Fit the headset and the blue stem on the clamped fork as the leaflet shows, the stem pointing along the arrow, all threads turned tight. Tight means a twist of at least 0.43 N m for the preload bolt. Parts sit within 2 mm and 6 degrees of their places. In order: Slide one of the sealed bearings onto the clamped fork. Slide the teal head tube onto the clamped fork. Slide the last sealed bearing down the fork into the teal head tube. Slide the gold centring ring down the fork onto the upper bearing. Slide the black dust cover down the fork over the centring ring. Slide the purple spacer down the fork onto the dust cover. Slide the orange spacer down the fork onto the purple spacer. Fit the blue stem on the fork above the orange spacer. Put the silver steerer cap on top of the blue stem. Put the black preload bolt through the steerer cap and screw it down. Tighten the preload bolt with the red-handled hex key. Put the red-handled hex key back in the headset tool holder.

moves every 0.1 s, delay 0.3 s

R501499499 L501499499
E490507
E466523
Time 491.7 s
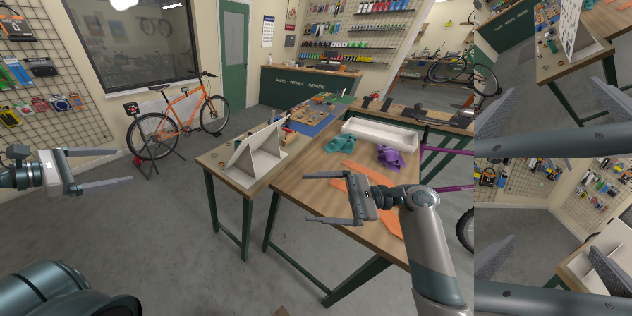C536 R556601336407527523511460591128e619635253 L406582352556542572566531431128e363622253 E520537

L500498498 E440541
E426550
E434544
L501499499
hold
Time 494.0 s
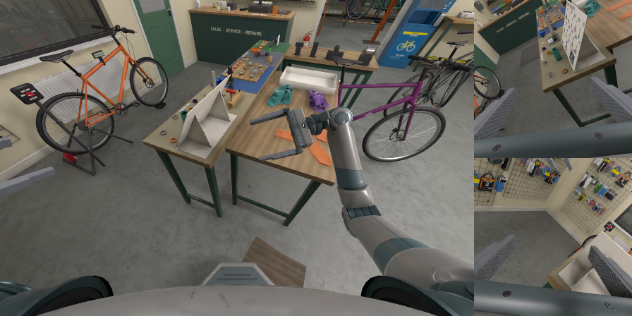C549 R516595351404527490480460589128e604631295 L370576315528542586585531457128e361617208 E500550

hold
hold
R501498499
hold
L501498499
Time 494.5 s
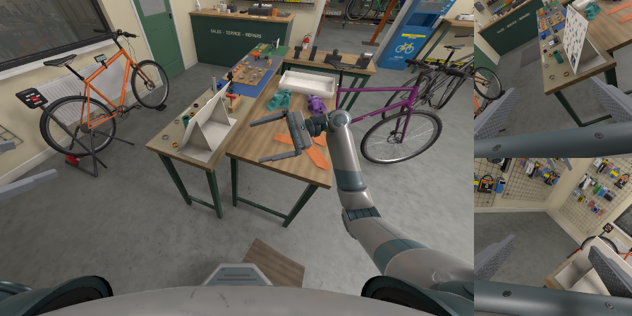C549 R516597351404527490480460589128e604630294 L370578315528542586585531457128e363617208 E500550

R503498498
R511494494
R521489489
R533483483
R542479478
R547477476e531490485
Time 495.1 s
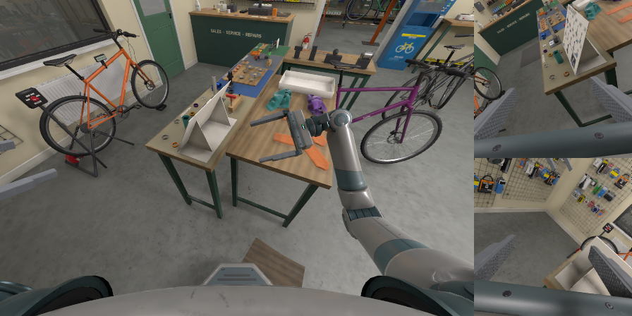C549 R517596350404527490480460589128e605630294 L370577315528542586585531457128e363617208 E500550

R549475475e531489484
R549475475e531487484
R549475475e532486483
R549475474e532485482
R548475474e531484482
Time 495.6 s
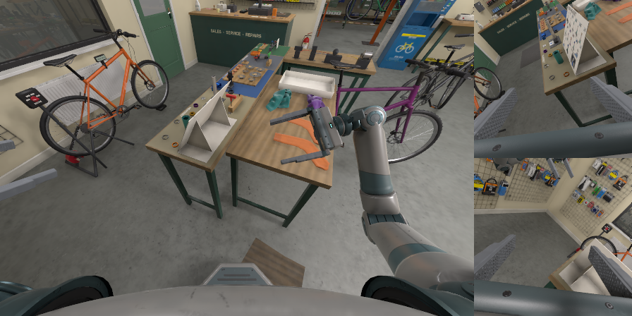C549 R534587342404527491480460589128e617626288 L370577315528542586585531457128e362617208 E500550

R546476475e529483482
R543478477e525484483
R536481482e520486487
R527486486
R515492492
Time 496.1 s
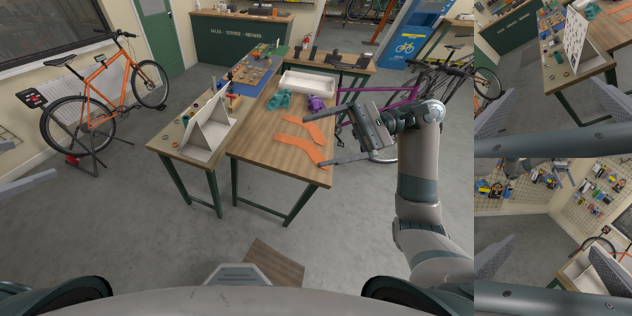C549 R555577331404527491480460589128e631619279 L370577315528542586585531457128e362617208 E500550

R506496495
R502498498
hold
hold
hold
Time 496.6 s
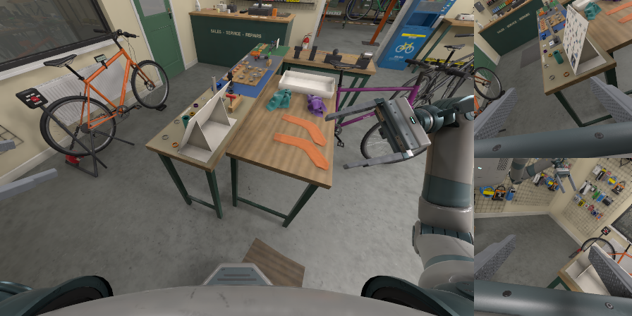C549 R566572326404527491480460589128e637615275 L370577315528542586585531457128e362617208 E500550

hold
R500499498
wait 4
L501499499
L502499501
L504499503500501499500
L506499505500501498500e499502508
L508500507500502497500e499503511
L510500509500502497500e499504513
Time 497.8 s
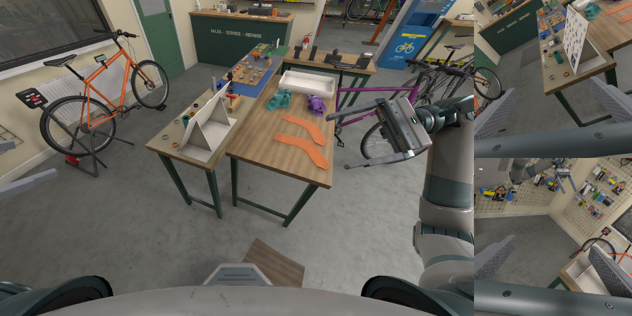C549 R566571326404527490480460589128e638615275 L370577316528542586585531457128e362617208 E500550

L512499511500503496500e499503515
L515499513500503496500e499503517
L517499515500503495500e499504520
L519499516499504495500e498504523
L522498518499504495500e497503525
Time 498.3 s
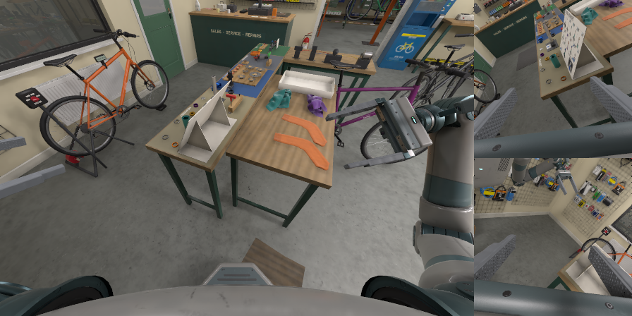C549 R566571326404527490480460589128e638615275 L373578319532541585585527455128e362618212 E500550

L524497519499505495500e497502527
L526496520499505494500e498502529
L528495521499506494500e498501532
L531495522498506494500e498500533
L533494522498506494500e498498535
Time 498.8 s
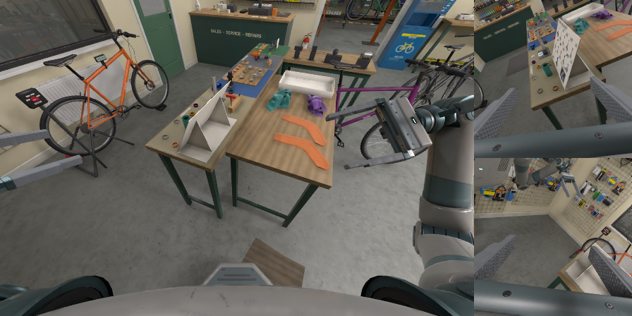C549 R566571326404527490480460589128e638615275 L382577327540540583584520449128e361619222 E500550

L535493522497506495500e497497536
L536492521497507495500e497495538
L538491521497507496500e498493539
L539491520497507496500e498492539
L540490519496507497500e498489540
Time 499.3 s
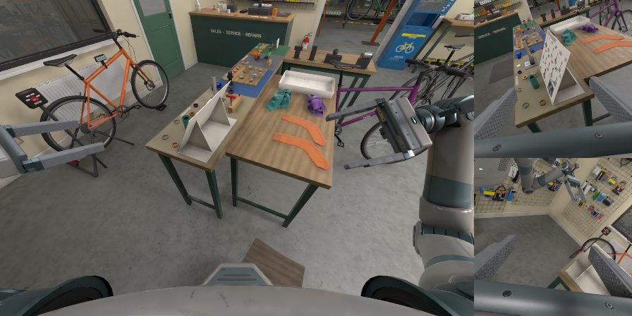C549 R566571326404527490480460589128e638615275 L395575338551538577580511442128e360619237 E500550

R501499498 L540490517496507497500e498487540
L541490516495506498500e499485540
L541491514495506498500e500483539
L540490513495506499500e499480539
L538491512494505500500
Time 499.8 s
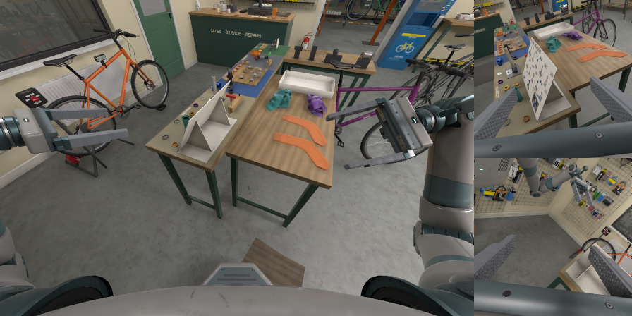C549 R566571326404527490480460589128e638615275 L413572347561539569574503433128e358614254 E500550

L537492511494504501500
L536493509494504502500e499474535
R500499499 L534494507494503503500e499472532
L531495506494502503500e499469530
L529496506494501504500e498468528
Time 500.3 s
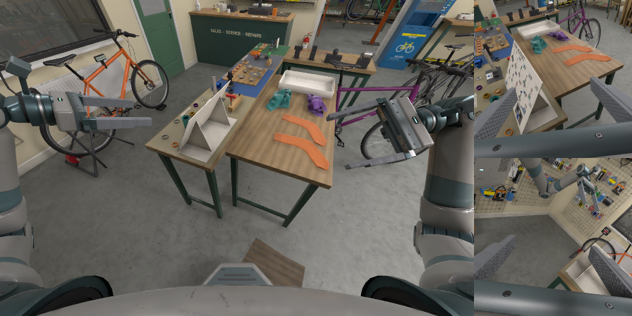C549 R566571326404527490480460589128e638615275 L430568354566545560568496427128e357605271 E500550

L526498505494501504500e499469526
L523499505494500505500e499468524
L520500504494499505500e498467521
L516501504494497505500e499466519
L513502503494496506500e498467517
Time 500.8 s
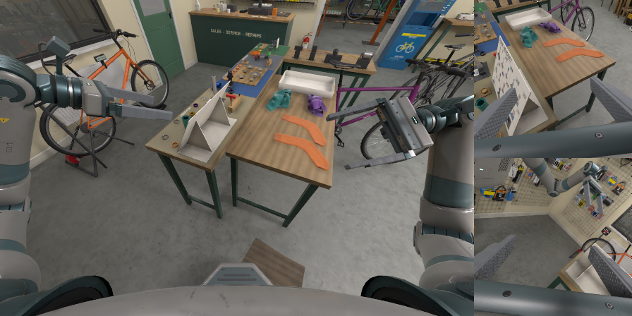C549 R566571326404527490480460589128e638615274 L444567358565554553567492426128e356592284 E500550

L510502503495496506500e498467514
L506503504495495506500e498467512
L503504504495495506500e497468509
L500504504495494506500e498469508
L498504504496493506500e498470506
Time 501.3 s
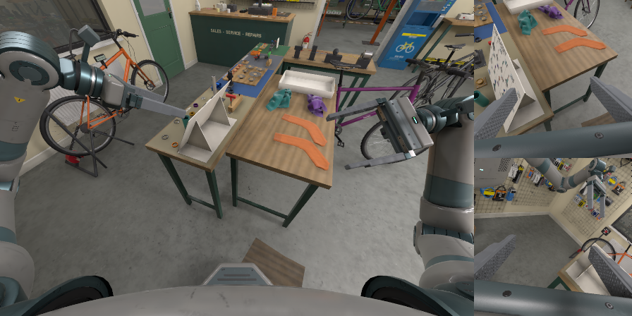C549 R566571326404527490480460589128e638615274 L451568360558564550570491429128e355577292 E500550

L496504503496493505500e497471503
L494504503496493505500e497473502
L491503503497492505500e499473502
L490503504497492505500e497474500
L489503504497492504500e499476500
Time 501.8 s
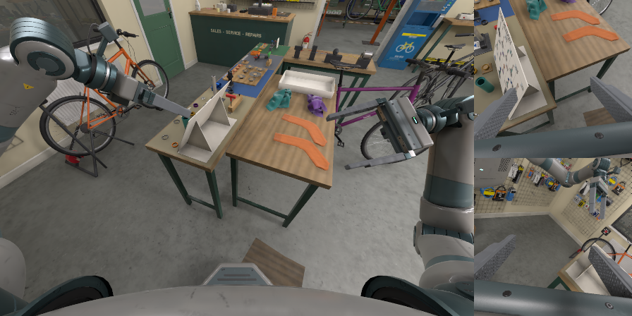C549 R566571326404527490480460589128e638615274 L451570362547573550577493437128e354563295 E500550

L488503503498492504500e498478499
L488502503498492504500e498480498
Re499499500 L487502502498493503500e498481497
L487501502498493503500e498483497
L487501502499494503500e498484496
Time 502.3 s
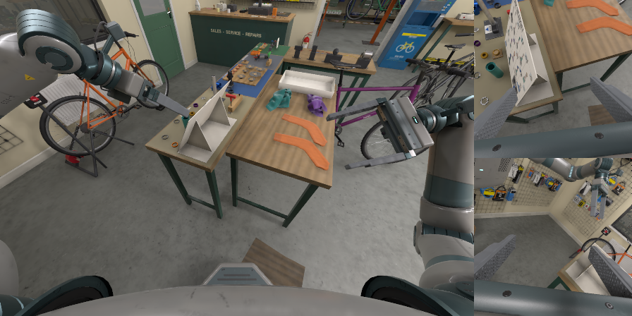C549 R566571326404527490480460589128e638615274 L447572364536578551585495447128e353552295 E500550

L488501502499494502500e499487497
L489500502499494502500e498489497
L490500501499495502500e500491499
L492501500500496502500e499492498
L493500500500496501500e500491498
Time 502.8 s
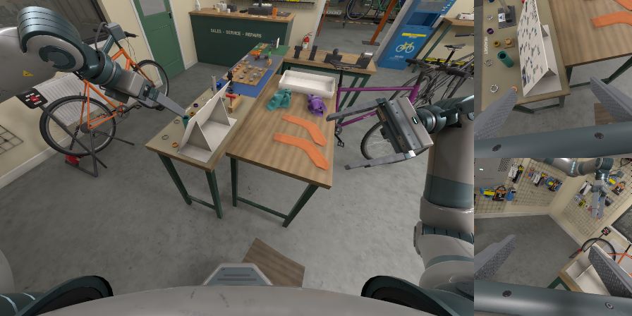C549 R566571326404527490480460589128e638615274 L442573366527581552590498456128e352544293 E500550

L494500499
L495499499500498501500
L497499499
L499499499500499500500
hold
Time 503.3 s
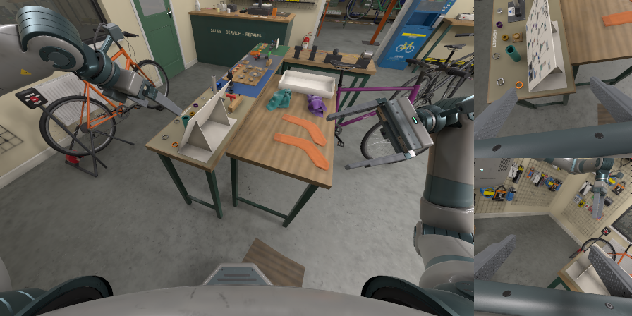C549 R566571326404527490480460589128e638615274 L438573367522582553593500462128e351540291 E500550

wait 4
L499499498
hold
L500498498
hold
hold
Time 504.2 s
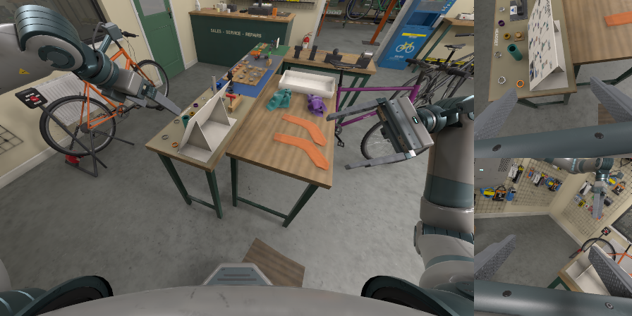C549 R566571326404527490480460589128e638615274 L437573367521582554593500464128e351540291 E500550

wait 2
B501503499
B501508497
L498500499 B502513495
B503518494
B504523493
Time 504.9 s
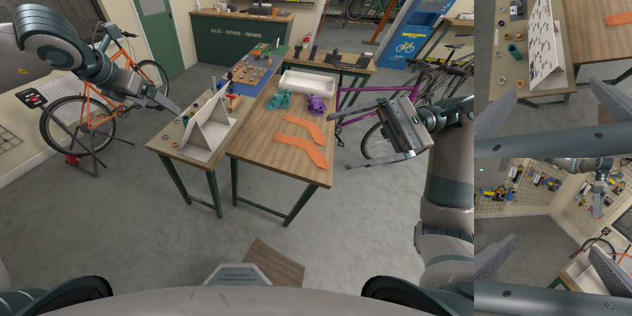C549 R566571326404527490480460589128e637615274 L437573367521582554593500464128e351539291 E500550

B504527491
B505530489
B506535488
B507539487
B507543485
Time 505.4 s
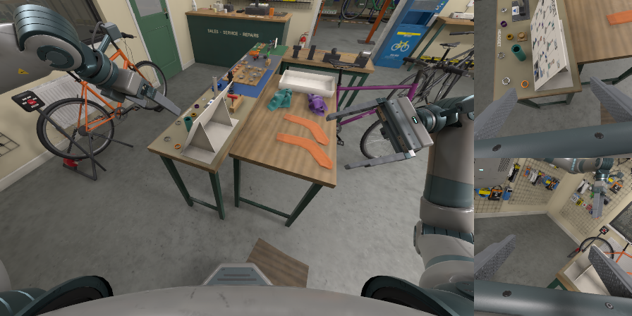C549 R566571326404527490480460589128e638615274 L437573367521582554593500464128e351540291 E500550

B508546483
B509550482
B510553482
B510556481
B510559479
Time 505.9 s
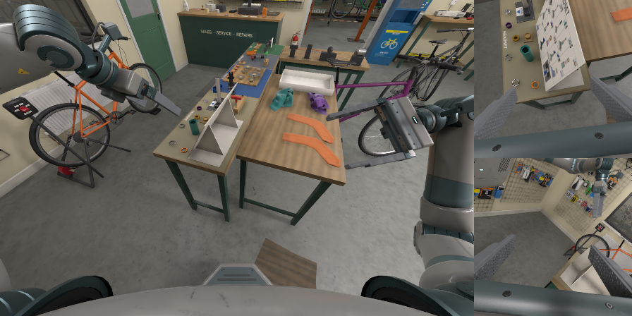C549 R566571326404527490480460589128e638615274 L437573367521582554593500464128e351540291 E500550

B511562478
B512565478
B512566477
B512568476
B512569476
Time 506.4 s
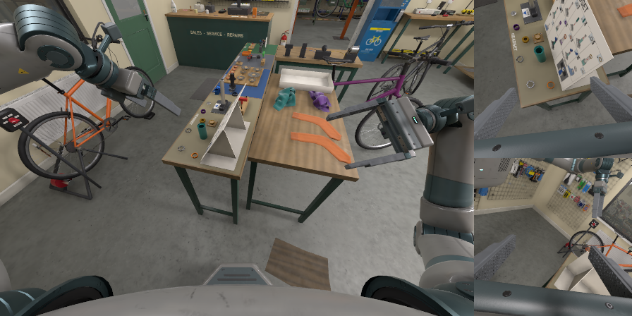C549 R566571326404527491480460589128e637615275 L437573367521582554593500464128e351540291 E500550

B513571475
B513572475
B513573475
B513572475
B514572474
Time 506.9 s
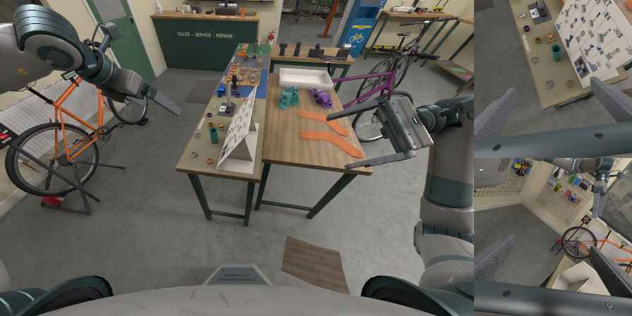C549 R566571326404527491480460589128e638615275 L437573367521582554593500464128e351540291 E500550

B514572475
B513572475
B512571475
B512570475
B513569476
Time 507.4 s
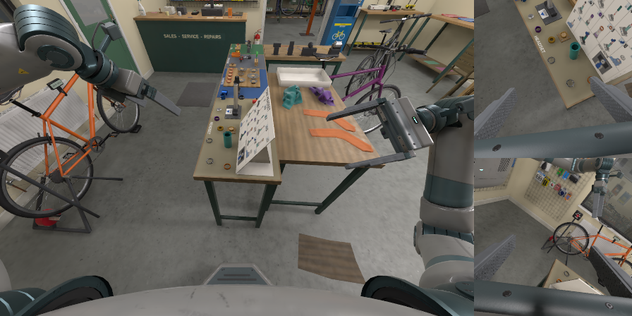C549 R566571326404527491480460589128e638615275 L437573367521582554593500464128e351540291 E500550

B512567477
B512565478
B511562478
B511560479
B510557480
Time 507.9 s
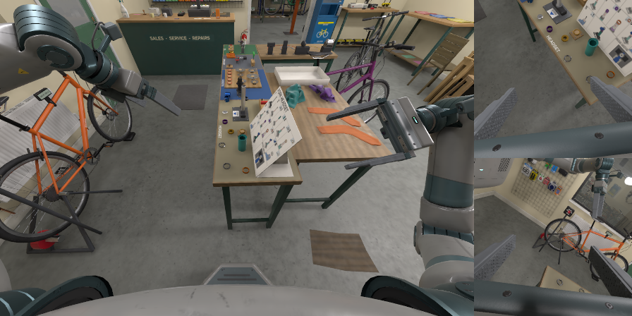C549 R566571326404527491480460589128e638615275 L437573367521582554593500464128e351540291 E500550

B510554481
B509551482
B508547484
B507543485
B507540486
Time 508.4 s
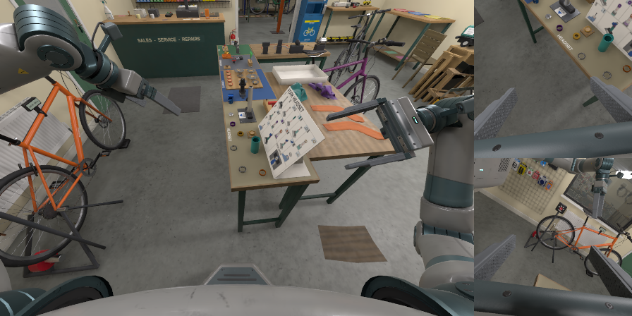C549 R566571326404527491480460589128e638615274 L437573367521582554593500464128e351540291 E500550

B506536487
B505532489
B505527491
B504523492
B503519493
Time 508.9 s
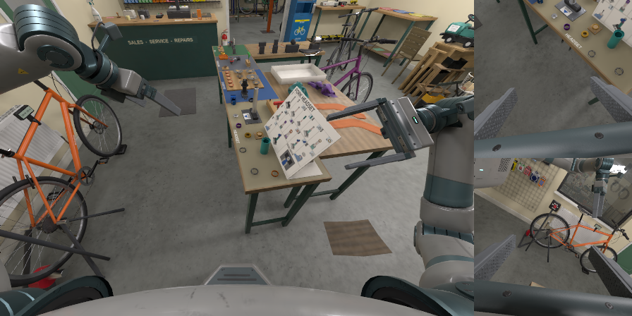C549 R566571326404527491480460589128e638615274 L437573366521582554593500464128e351540291 E500550

B502514495
B501509497
B501504498
B501503498
B502505495
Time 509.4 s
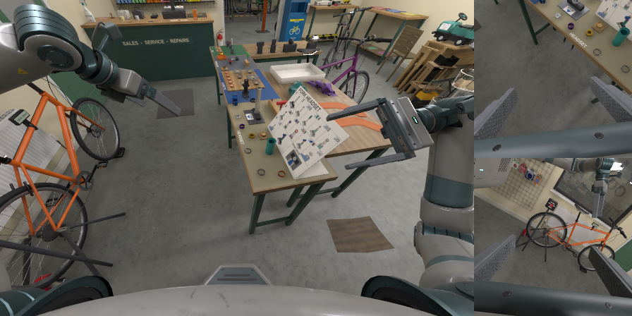C549 R566571326404527490480460589128e638615274 L437573366521582554593500464128e352540291 E500550

B504510491
B506515486
B508520481
B510525476
B512530471
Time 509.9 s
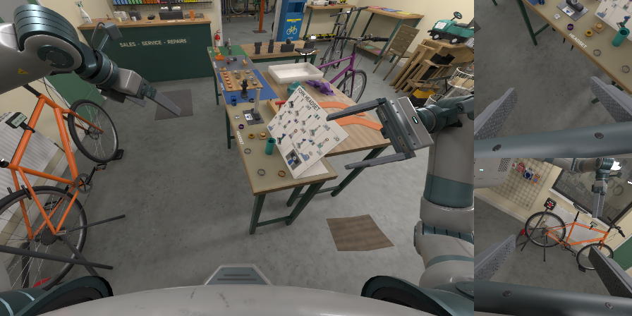C549 R566571326404527490480460589128e637615275 L437573367521582554593500464128e350540291 E500550

B514534467
B516538463
B518542460
B519545456
B521549452
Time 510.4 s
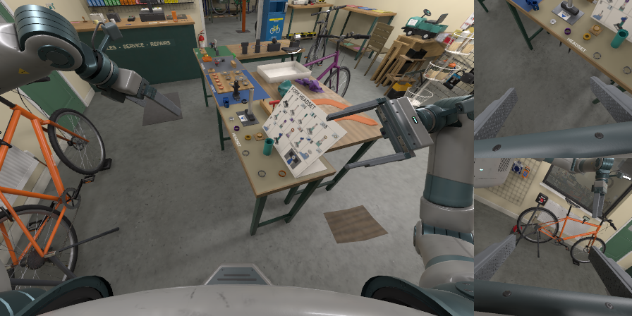C549 R566571326404527490480460589128e637615275 L437573367521582554593500464128e351540291 E500550

B523552448
B524555446
B525558444
B527560441
B528562439
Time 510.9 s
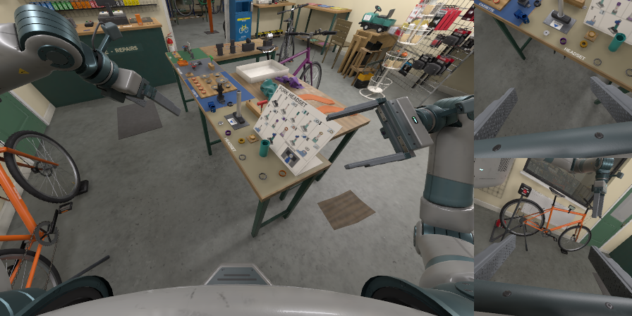C549 R566571326404527491480460589128e638615275 L437573367521582554593500464128e351540292 E500550

B528563437
B529565436
B530566435
B530566435
B530566434
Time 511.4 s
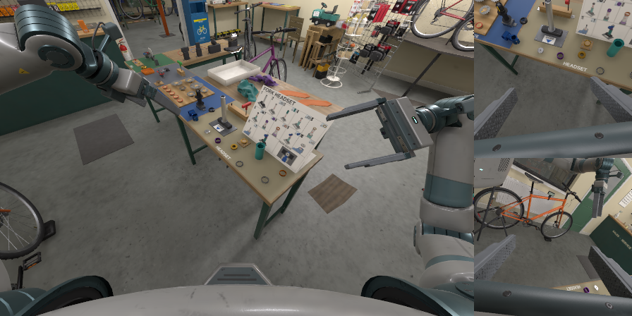C549 R566571326404527491480460589128e638615275 L437573367521582554593500464128e351540291 E500550

B530567434
B530566435
B529565436
B528564437
B528563439
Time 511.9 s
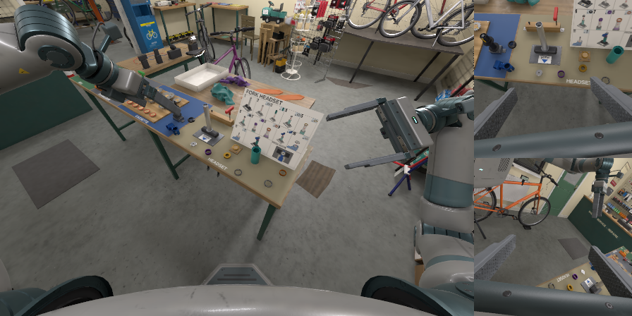C549 R566571326404527491480460589128e638615275 L437573367521582554593500464128e351540291 E500550

B527560441
B526558443
B524556445
B523553448
B522549451
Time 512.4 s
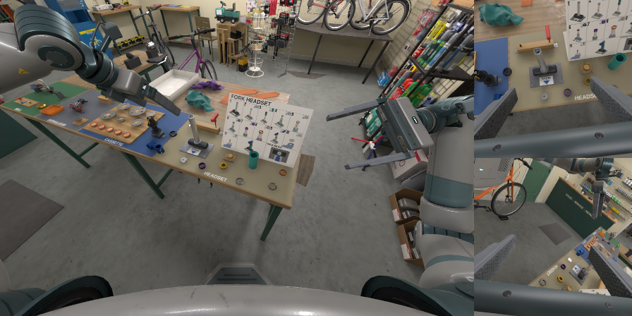C549 R566571326404527491480460589128e638615275 L437573367521582554593500464128e352540291 E500550

B520546454
B518543458
B516539462
B514535466
B513530471
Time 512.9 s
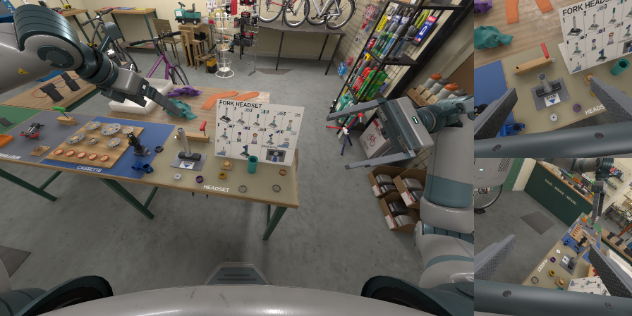C549 R566571326404527491480460589128e638615274 L437573367521582554593500464128e352540291 E500550

B511526475
B508521479
B506516484
B505511489
B503507494
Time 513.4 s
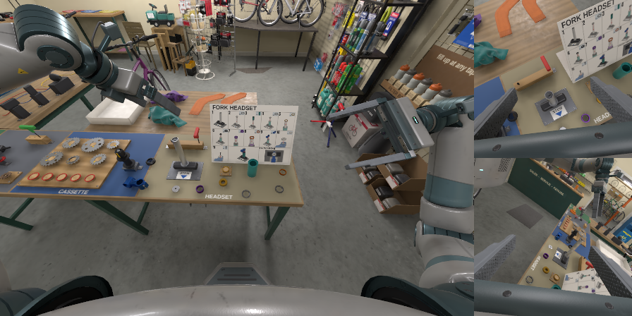C549 R566571325404527491480460589128e638615274 L437573366521582554593500464128e352539291 E500550

hold
hold
hold
hold
hold
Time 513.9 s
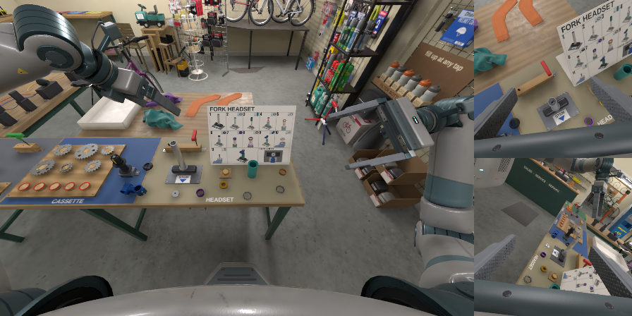C549 R566571325404527491480460589128e638615274 L437573366521582554593500464128e351539291 E500550

hold
L509510495500502500460
L519521490500504500460
L531533485500507500460
L538541481500509500477
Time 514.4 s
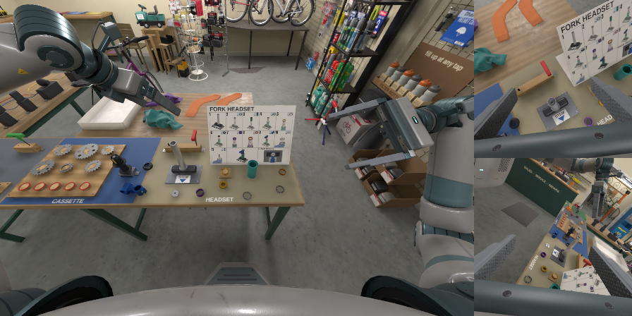C549 R566571326404527490480460589128e638615274 L437573367521582554593500464128e351540291 E500550

L542546479500510500500
L544548478500510500500e515523523
L544548478500510500500e518524524
L545548478500510500500e521525526
L544548478500510500500e523528526
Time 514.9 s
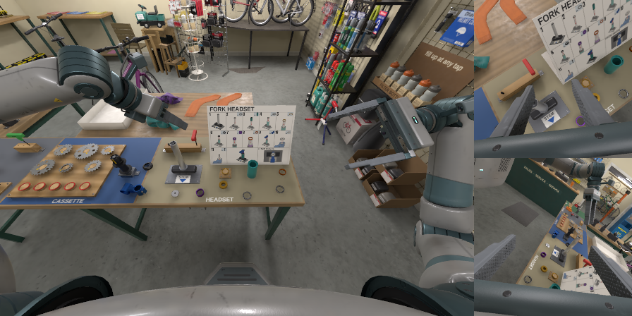C549 R566571326404527490480460589128e638615274 L450588361526582551589500454065e354546297 E500550

L544547478500510499500
L544548478500510499500
L544548478500510499500
L544548478500511500500
L543548478500511500500e533539518
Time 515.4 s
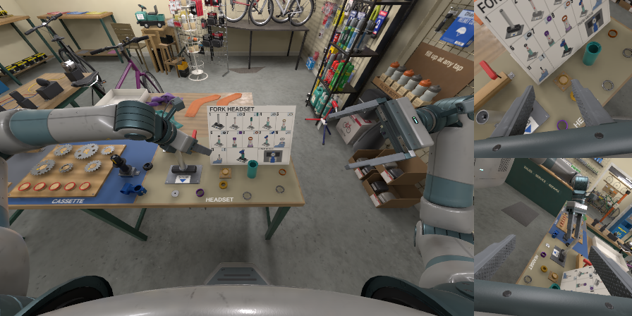C549 R566571326404527490480460589128e638615274 L470609352533582547581500442065e364557308 E500550

L543548479500510500500e534539516
L543549479500510500500e534538514
L542550480500510499500e536539510
L542550481500510499500
L540549484500510499500
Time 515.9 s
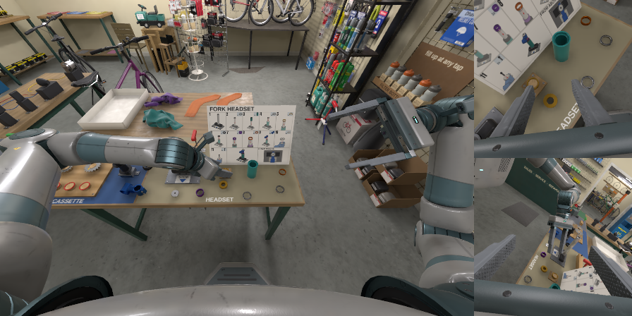C549 R566571326404527490480460589128e638615274 L489631343540582541571500429065e378575317 E500550

L537547487500509500500
L530540491500507500500e527527501
L521531495e520520500
L511518498e511511500
hold
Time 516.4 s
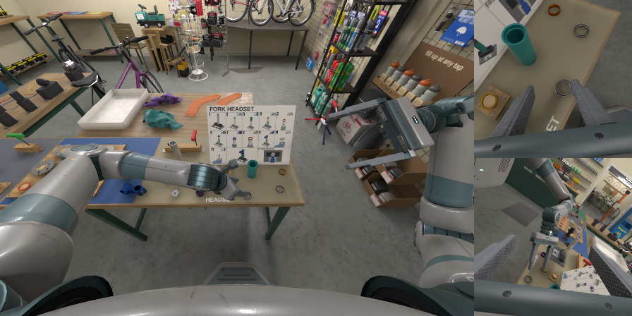C549 R566571325404527490480460589128e638615274 L508653336546582534560500420065e393592320 E500550

L500501499
hold
hold
L499503500
L499508500501501500500
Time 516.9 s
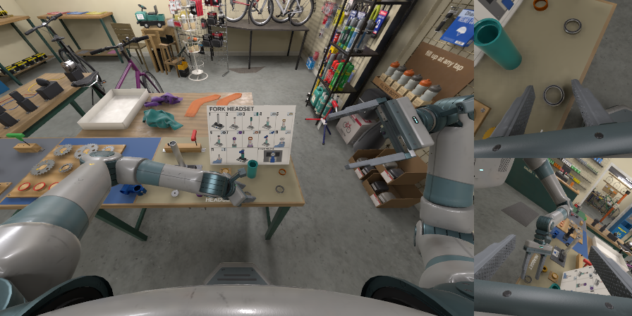C549 R566571325404527490480460589128e638615274 L514662335547582532557500418065e398597321 E500550

L499510500
L499509500
L499505500
hold
hold
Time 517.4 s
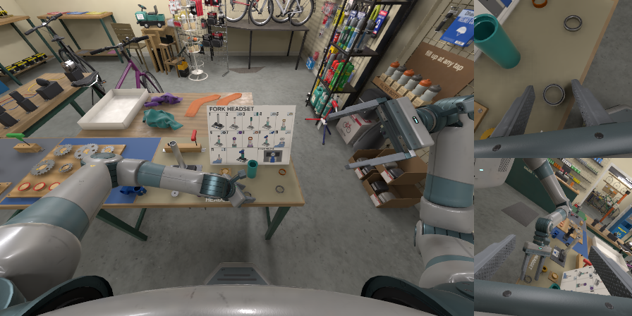C549 R566571326404527490480460589128e638615274 L514665336547582532556500417065e398599320 E500550

hold
L499499499500500500464
hold
hold
hold
L498492500500499500500
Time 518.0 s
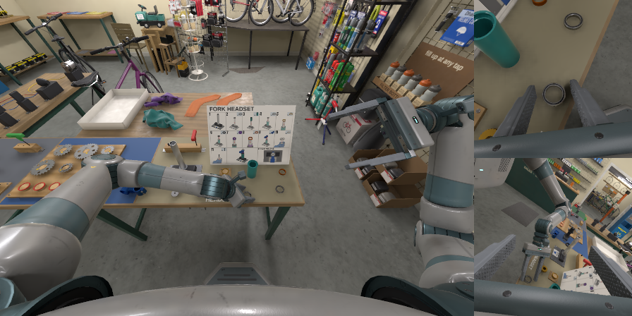C549 R566571326404527490480460589128e638615274 L514666336547582532556500417044e398600319 E500550

L496478501500497500500e498488506
L489464504500494500500e493481507
L477453509500492500500e484472506
L466450514500490500500e474468502
L458451518500488500500e467465498
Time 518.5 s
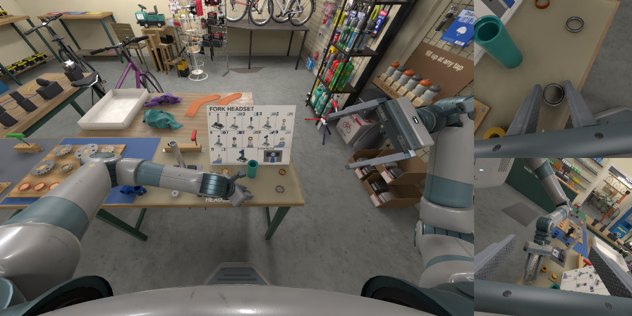C549 R566571325404527490480460589128e638615274 L513661336547582533558500418039e398598320 E500550

L453453520500488500500e464465493
L450456521500488500500e462464489
L448459521500488500500e461464485
L448460522500488500500e461465482
L447462522500488500500e463467479
